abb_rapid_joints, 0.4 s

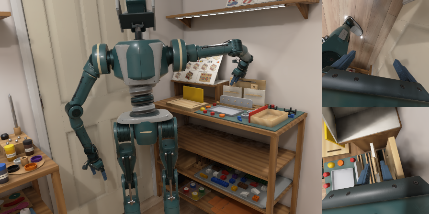R joints 25 96 -49 63 -42 65 -83, 366 -648 1017, 39 31 -86, 61 -79 0, 30. L joints -10 35 -55 52 -130 10 148, 130 327 514, 14 -14 -98, 72 70 0, 110. Torso joints 491. Base. Camera -1392 -3 1387, 96 -6 -28, -8 -99 -6
T_ROB_R: MoveAbsJ [25.5,95.7,-49.2,62.8,-42.3,65.0,-83.0], vmax, fine, tool0;
T_ROB_R: g_MoveTo 29.6;
T_ROB_L: MoveAbsJ [-9.5,35.0,-54.7,52.3,-130.0,10.1,147.7], vmax, fine, tool0;
T_ROB_L: g_MoveTo 110.0;
Set_torso [490.7];
Set_base [0.0,0.0,0.0];

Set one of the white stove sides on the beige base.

T_ROB_R: MoveAbsJ [25.2,94.5,-49.1,62.9,-43.1,63.9,-82.6], vmax, fine, tool0;
Set_base [-0.1,0.0,0.0];
